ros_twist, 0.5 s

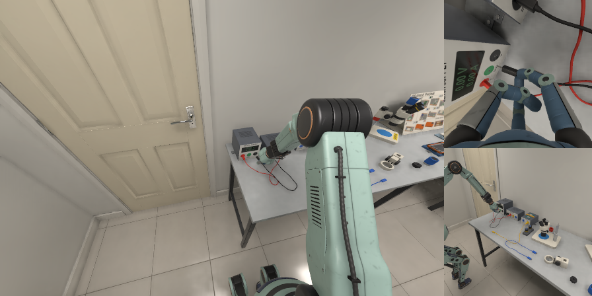R 575 -164 822, 49 -1 -87, -87 1 -49, 11, tips 0 27 97, 7 2 146, -4 5 145. Base. Camera 54 192 1498, 70 -16 -70, -22 -98 0

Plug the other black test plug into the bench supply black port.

twist: {linear: {x: 0.004, y: 0.001, z: 0.000}, angular: {x: 0.07, y: 0.06, z: -0.09}}
gripper: {position: 0.007}
thumb: {thumb_x: 0.000, thumb_y: 0.000, thumb_z: 0.000}
index: {index_x: 0.000, index_y: 0.000, index_z: 0.000}
middle: {middle_x: 0.000, middle_y: 0.000, middle_z: 0.000}
cmd_vel: {linear: {x: 0.000, y: 0.000}, angular: {z: 0.000}}
